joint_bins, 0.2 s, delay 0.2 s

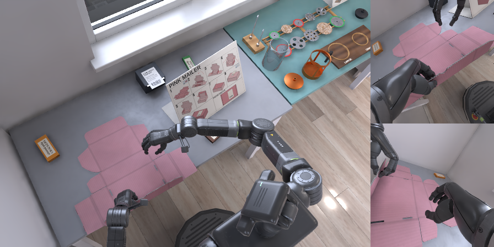R joints 60 19 -70 80 77 -37 -7, 520 95 95, -1 38 -92, 53 79 32, 30, tips 15 24 124, 21 69 126, 4 69 125, -13 70 122, -28 72 110. L joints 6 61 -15 120 63 -65 27, 370 268 61, -21 -25 -94, -96 22 16, 0, tips 17 -43 122, 22 -56 125, 4 -54 123, -12 -52 121, -28 -54 109. Torso joints 298. Base. Camera 42 315 1428, 34 -29 -89, -56 -83 5

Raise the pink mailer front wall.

114 124 149 106 164 113 56 98 128 128 128 128 128 128 128 128 128 128 128 128 128 128 128 127 127 127 127 127 130 127 0 128 128 128 128 127 128 128 128 128 128 128 128 128 128 128 128 128 128 128
